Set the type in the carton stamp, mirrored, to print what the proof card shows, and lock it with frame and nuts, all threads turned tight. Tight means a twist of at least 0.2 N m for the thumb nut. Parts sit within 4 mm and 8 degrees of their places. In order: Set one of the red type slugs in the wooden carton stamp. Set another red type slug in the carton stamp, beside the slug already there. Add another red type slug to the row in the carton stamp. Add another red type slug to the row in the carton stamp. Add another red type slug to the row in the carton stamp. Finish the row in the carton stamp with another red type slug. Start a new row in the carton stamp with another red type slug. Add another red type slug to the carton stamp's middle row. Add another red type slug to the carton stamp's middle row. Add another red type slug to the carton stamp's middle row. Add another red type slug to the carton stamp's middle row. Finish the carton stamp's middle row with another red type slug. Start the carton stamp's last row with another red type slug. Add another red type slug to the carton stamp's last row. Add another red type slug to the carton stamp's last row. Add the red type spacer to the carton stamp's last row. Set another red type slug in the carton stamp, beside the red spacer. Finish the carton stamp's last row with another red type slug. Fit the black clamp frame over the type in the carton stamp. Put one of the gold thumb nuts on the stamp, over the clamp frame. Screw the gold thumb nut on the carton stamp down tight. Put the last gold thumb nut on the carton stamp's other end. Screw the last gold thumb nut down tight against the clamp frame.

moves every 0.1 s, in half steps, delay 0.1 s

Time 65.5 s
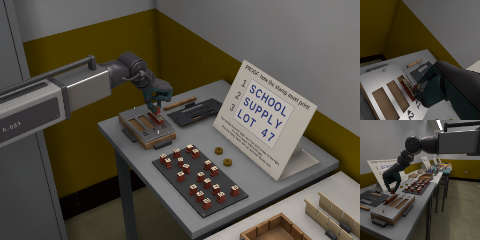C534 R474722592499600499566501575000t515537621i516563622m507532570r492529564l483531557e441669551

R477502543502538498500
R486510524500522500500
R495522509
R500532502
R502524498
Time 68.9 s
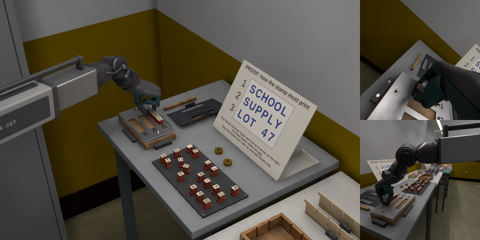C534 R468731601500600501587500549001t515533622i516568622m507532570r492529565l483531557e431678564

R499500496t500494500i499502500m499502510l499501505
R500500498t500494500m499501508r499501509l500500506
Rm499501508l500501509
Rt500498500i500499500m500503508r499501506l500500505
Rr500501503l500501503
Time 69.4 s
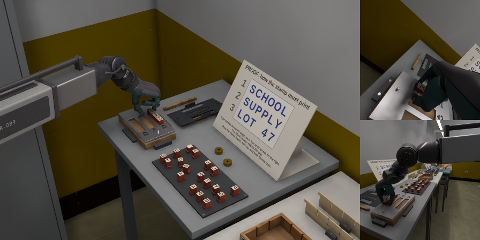C534 R467731600500600501587500549011t515526622i515571622m506533579r492530573l482531564e430678563

R502498498r500501503l500501502
R502492498m500501503l500501502
R502484498l500500504
R502476498l500500503
R503472496
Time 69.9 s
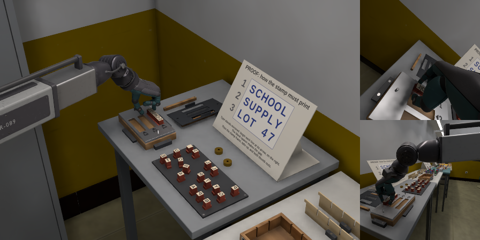C534 R467729600500600501587500549012t515526622i515570622m507536586r492531577l482532568e430676563

R509478483500506500500
R517488466500514500500t500501500i500503500
R529496442500522500500t500502500i500500501
R538498421500530500500
R544500407500536500500i500498500
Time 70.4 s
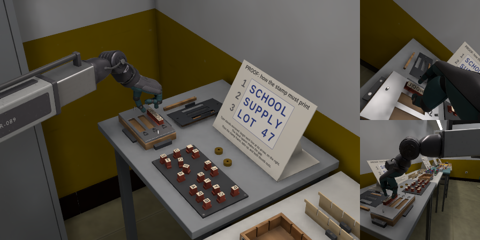C534 R470725594500600501591500541012t515526622i515571623m507536587r492531578l482532570e431672559

R544500407498536500500t500501500i500497500
R542502407498536500500t501506499i501492499m500499498r500500498l500500499
R544500407498536500500t501500500i500498500m499500500r499500500l500500501
R544500407498538500500t500499501
R544500407498538500500m500501501
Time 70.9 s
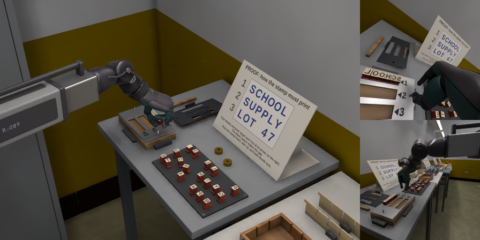C534 R482725568500600501600500507006t515530621i516566623m506536586r491531578l482532570e437672543

R544502407498536500500
R544502407498536500500r501500499
R544500407498536500500
R544502409498536500500
R538510423498532500500
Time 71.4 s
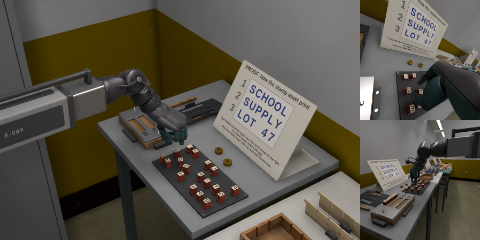C534 R492725546500600501598500478009t515528622i515567623m506536587r491531578l482532570e444672533

R531520438498524500500
R520526458500516500500
R514526476500510500500
R508518489
hold
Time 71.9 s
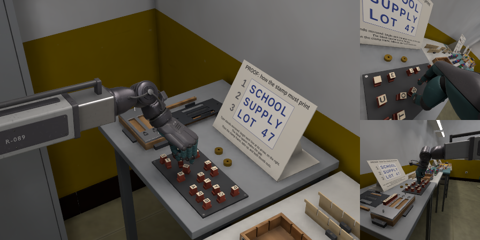C534 R498729532500600501591500459009t515528622i515567623m506537587r492531578l482532570e450676526

hold
hold
R500502502
R499504506
R501508504
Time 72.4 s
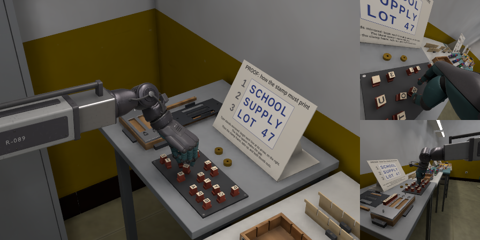C534 R498731532500600500591500459009t515528622i515567623m506537587r492531578l482532570e450677526

R502510500
R502514498
R502518498
R502516500
R502512500
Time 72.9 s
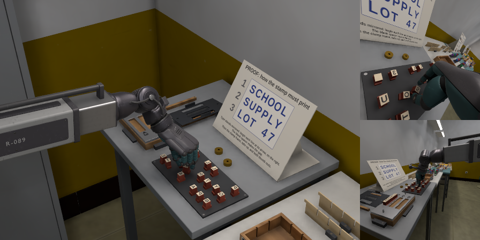C534 R498734532500600500591500459009t515528622i515567623m506537587r492531578l482532570e451680527

R500508500
R500506498t500503500i500497500
Rt500506499i501494499
R502502498
Rt500505500
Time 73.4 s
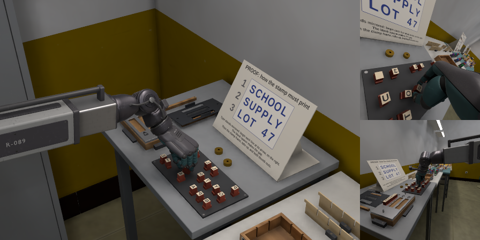C534 R498736532500600500591500459003t515531622i516563622m506537587r492531578l482532570e450681527

Rt500504500i500501500
Rt500502499i499503500
Rt501506497i501496499m500499497r500499497l501500498
Rt501510495i501488497m500498496r500499496l502499496
Rt501511496m500498496r500499496
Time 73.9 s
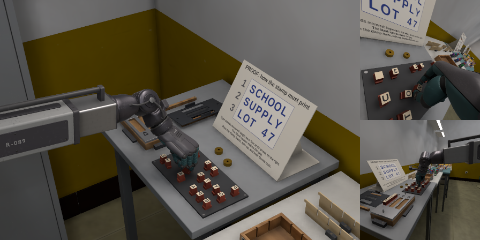C534 R498736532500600500591500459000t516536621i516563622m506536585r492531576l482531568e450682527

Ri501490498m500498496r500499496l502499496
Rm500498496r500499496l502499496
Rt501511496m500499496r500499496l501499496
R502498500i502489497m500499496r500499496l501499496
R502486500t501511496m500499496r500499496
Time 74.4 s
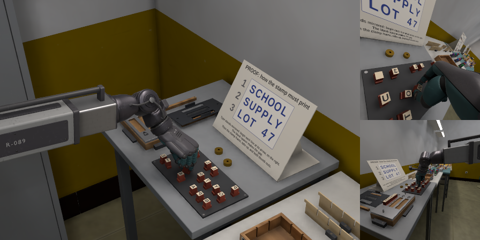C534 R498736532500600500591500459000t515536621i516563622m507533579r492529572l484530562e450682527

R502474498m500499496r500499496l500500498
R502464498m500499496r500499496
R502462498500508502500m500499496r500499496l500501499
R504476499500538502500
R508492497500572500500m500500497r500500497l501501499
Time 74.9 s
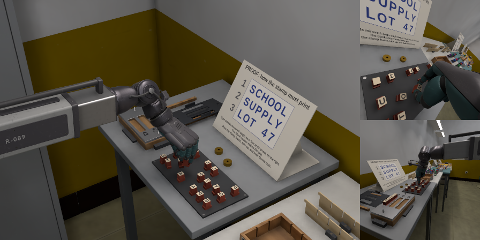C534 R498728532500600500589500454000t515536621i516562622m507532573r492528567l483530559e451676527

R512500498498590500500
R512500498498592502500
R510500497498592502500t502511496m500500498r499501498l500501499
R510500497500594502500
R512500498500594502500
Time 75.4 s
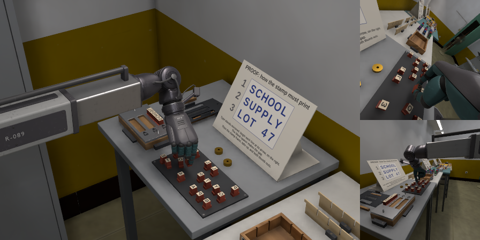C534 R500728532500600500530500405000t515536621i516562622m507532570r492528565l483531557e465675541

R512500498500588502500
R508500497498560502500
R505500497498528502500
R500502498500508502500
hold
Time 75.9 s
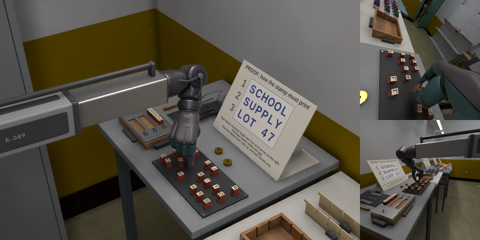C534 R502728531501600500478500403000t516536621i516562622m507532570r492529564l483531556e483675546

hold
hold
R504512501
R506524499
R504532499
R502530498
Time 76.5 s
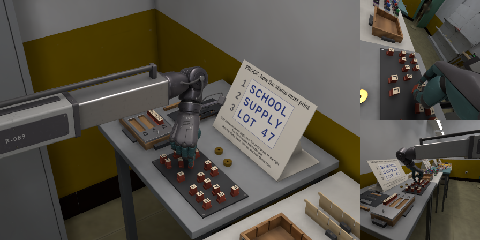C534 R502730531500600500477500403000t516536621i516562622m507532570r492529564l483531556e484677546

R502524500
R502514500
R502508498
R500506498
hold
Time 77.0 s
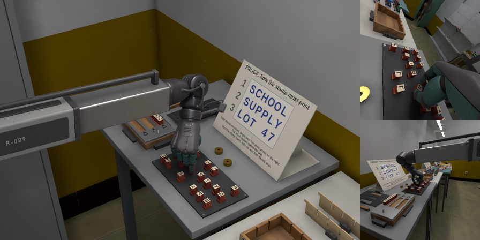C534 R503736531500600500478500403000t516536621i516562622m507532570r492529564l483531556e484682546

hold
hold
Rt501506498i501494499r500500499
Rt499500500i499500500r500500499
Rt500499500i500501500r499500500
Rt500499500r499500500
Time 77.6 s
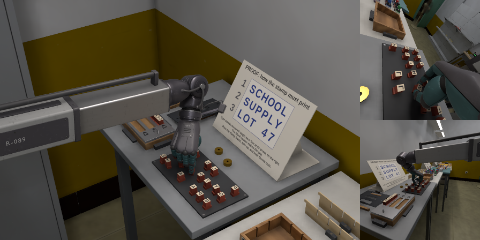C534 R502736531500600500478500403000t515535621i516563622m507532570r492529564l483531556e484682546

Rt500499500i500501500r500500501
Ri500501500r501500500
Rt500498500i500502500
Rr500500499
Rt500497500i500503500m500500503r499500502l500500502
Rt500494500i499504500m500501507r499501505l499500505
Rt500494501i499504501m500503512r500501505l499500507
Rt500495501l500501509
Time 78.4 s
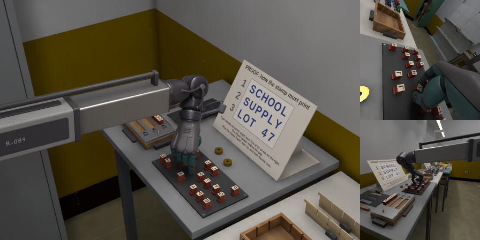C534 R502736531500600500477500403004t515530621i516568622m507532573r492529567l483531558e484682546

Rm500501504r500501503l500501505
Ri500499500m500501503r499501503l500501503
Rm499502505r499501503l500501502
R502496500t500498500i500501500r500501503l500501502
R502490500t500497500i500503500r500501503l500501502
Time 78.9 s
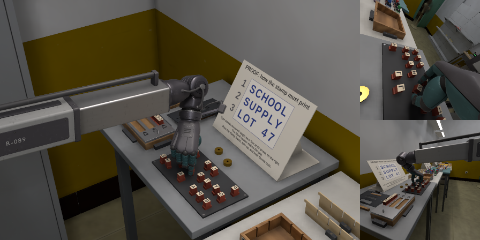C534 R502736531500600500477500403012t515526622i515570623m506536585r491531574l481532566e484682546

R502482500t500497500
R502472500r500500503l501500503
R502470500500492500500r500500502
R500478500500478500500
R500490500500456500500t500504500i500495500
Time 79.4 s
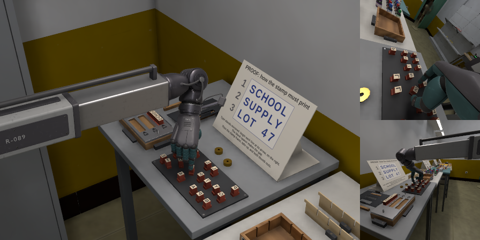C534 R503730532500600500481500402017t515523622i515572623m506537586r492531578l482533570e484678546

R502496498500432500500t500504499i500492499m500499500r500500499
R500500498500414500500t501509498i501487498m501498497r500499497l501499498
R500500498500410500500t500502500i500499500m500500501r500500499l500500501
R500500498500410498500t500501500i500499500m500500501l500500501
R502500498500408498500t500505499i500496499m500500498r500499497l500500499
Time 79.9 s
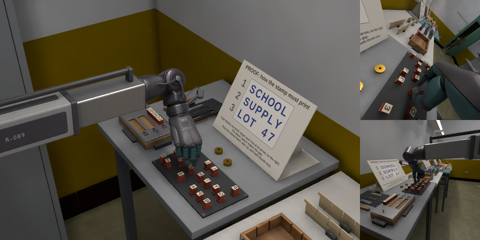C534 R503729532499600500546500411006t515529621i516564622m506536586r492531577l482532569e468676542

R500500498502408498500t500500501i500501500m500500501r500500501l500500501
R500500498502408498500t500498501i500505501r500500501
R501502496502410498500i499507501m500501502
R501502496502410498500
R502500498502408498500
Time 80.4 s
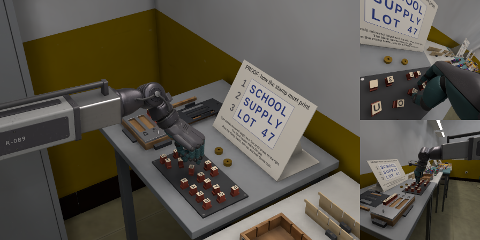C534 R503729532499600499596501473009t515528622i515567623m506536587r492531578l482532570e454676525

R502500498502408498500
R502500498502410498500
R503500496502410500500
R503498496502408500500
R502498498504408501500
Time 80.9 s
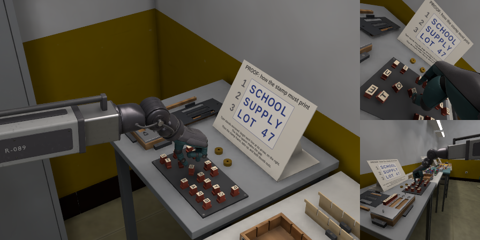C534 R502730531500600498585501552009t515528622i515568623m506536587r492531578l482532570e456676507

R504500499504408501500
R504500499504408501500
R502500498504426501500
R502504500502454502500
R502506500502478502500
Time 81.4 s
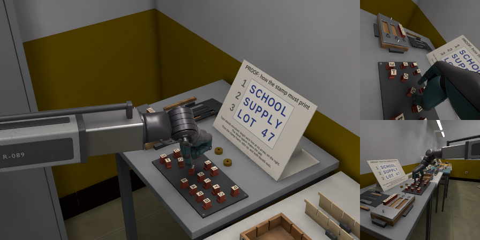C534 R503729531501600500528500596010t515528622i515568623m506536587r492531578l482532570e473676497

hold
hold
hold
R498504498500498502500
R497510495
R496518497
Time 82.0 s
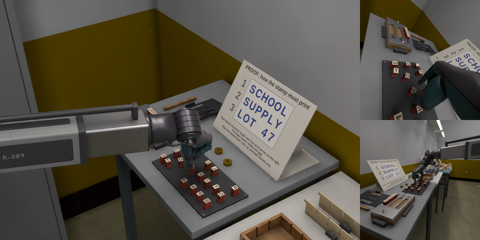C534 R502730531500600500522500598009t515528622i515568623m506536587r492531578l482532570e476677497

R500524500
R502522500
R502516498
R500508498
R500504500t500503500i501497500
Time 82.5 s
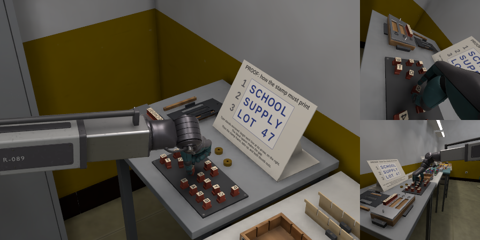C534 R502735531500600500521500598009t515528622i515568623m506536587r492531578l482532570e476681496

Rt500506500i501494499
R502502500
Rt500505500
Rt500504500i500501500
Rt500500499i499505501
